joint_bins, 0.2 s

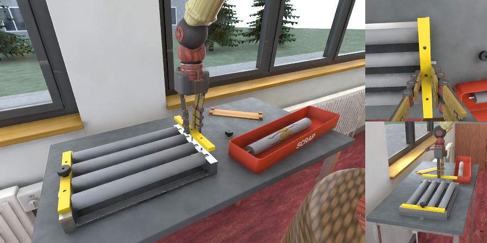R joints 3 8 36 97 0 38 -168, 544 -25 950, 1 0 -100, -25 -97 0, 21. Torso joints 244. Camera 141 354 1254, 68 -57 -46, -66 -75 -3

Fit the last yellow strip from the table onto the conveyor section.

128 130 129 127 128 125 128 23 128
